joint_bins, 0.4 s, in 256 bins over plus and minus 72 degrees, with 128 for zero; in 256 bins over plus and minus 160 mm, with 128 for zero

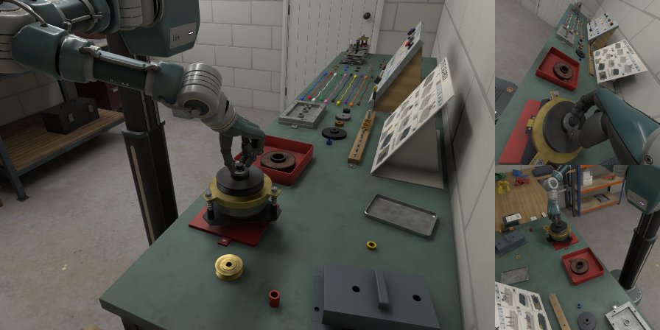R joints 84 82 -103 109 115 -49 -60, 422 -275 160, 0 -1 -100, 31 95 -1, 25, tips 15 27 124, 24 66 126, 7 67 125, -10 40 66, -22 39 60. Torso joints 828. Base. Camera 713 -848 534, -37 78 -51, 91 42 -2

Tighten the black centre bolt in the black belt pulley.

134 102 124 104 139 76 55 66 128 128 128 128 128 128 128 128 128 128 128 128 128 128 128 127 128 128 128
